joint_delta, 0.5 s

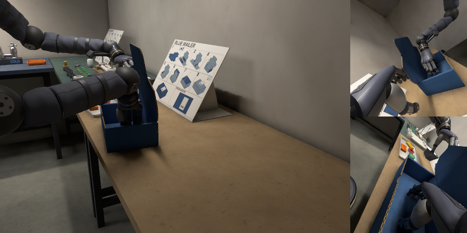R joints 16 22 -29 89 54 -67 -49, 475 -102 817, 1 0 -100, 33 94 1, 63, tips 15 7 125, 21 85 126, 4 85 125, -13 86 121, -28 88 109. L joints 37 32 -44 69 -64 59 95, 563 103 928, 9 -52 -85, -14 84 -53, 68, tips 15 -5 124, 20 -87 125, 4 -88 125, -12 -88 122, -27 -89 109. Torso joints 802. Base. Camera 248 -892 1170, 43 84 -34, 89 -45 1

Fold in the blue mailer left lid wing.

R500497498478504508484499t496503500i499500500m500506501r500500500l500500500 L372549471739378201683501t500500500i502498500m500500500r500500500l500498500 T499 B500500500
